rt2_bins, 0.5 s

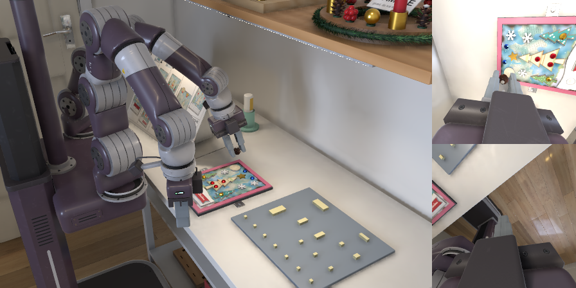R 115 -449 898, 1 1 -100, -42 -91 -1, 0. L 407 -195 864, 26 -9 -96, -95 13 -27, 23. Base. Camera -173 -1141 1495, 42 77 -48, 87 -49 -3

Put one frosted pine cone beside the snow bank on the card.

0 128 128 128 128 128 128 255 53 130 116 119 141 182 200 128 128 128
